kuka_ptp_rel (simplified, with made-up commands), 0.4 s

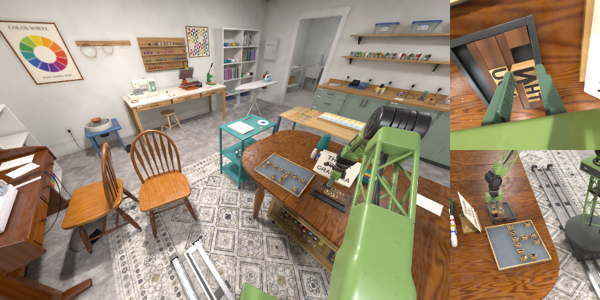R joints 12 59 85 0 37 -80, 967 -190 58, 0 0 -100, 93 -38 0, 35. Torso joints 702. Base. Camera 21 227 879, 75 31 -59, 38 -93 0

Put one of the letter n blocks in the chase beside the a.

PTP_REL {A1 0.33, A2 0.54, A3 -0.47, A4 0.02, A5 -0.07, A6 -0.34}
GRIP(21.9)
